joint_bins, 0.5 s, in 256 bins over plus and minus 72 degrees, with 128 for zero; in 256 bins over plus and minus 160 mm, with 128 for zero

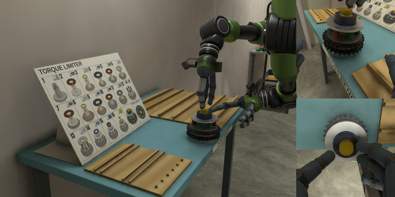R joints -59 7 87 23 -61 143, 299 221 129, 0 0 -100, 3 -100 0, 32, tips 0 -25 145, 12 24 147, -12 24 147. L joints -94 -8 62 -69 -99 -130, 243 128 62, 53 81 -26, 84 -55 0, 126, tips 0 73 146, 12 -72 147, -12 -73 146. Torso joints 838. Base. Camera 45 1079 392, 46 -85 -28, -88 -47 0

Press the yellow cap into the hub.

128 122 156 125 107 137 67 128 128 128 128 128 128 128 128 127 128 128 128 128 128 128 254 128 128 128 128 128 128 128 128 128 128 128 128 128
